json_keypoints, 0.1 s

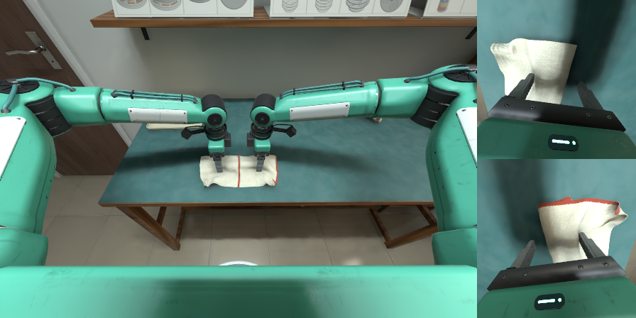R 540 -74 798, 0 0 -100, -100 -2 0, 90. L 537 68 799, 0 -1 -100, 100 3 0, 90. Base. Head 0 50. Camera 132 0 1285, 64 0 -77, 0 -100 0
{"right": {"points": [540.4, -73.6, 918.5, 595.0, -72.4, 798.4, 485.4, -74.9, 798.5]}, "left": {"points": [536.1, 69.3, 919.3, 591.6, 69.6, 799.5, 481.6, 66.1, 799.2]}, "base": [0.0, 0.0, 0.000], "head": [-0.002, 0.874]}

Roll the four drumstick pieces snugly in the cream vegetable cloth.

{"right": {"points": [544.2, -73.7, 919.2, 598.8, -72.5, 799.2, 489.4, -74.9, 799.2]}, "left": {"points": [540.7, 69.8, 919.3, 596.4, 70.2, 799.7, 486.5, 66.6, 799.0]}, "base": [-0.1, 0.0, 0.000], "head": [-0.002, 0.871]}
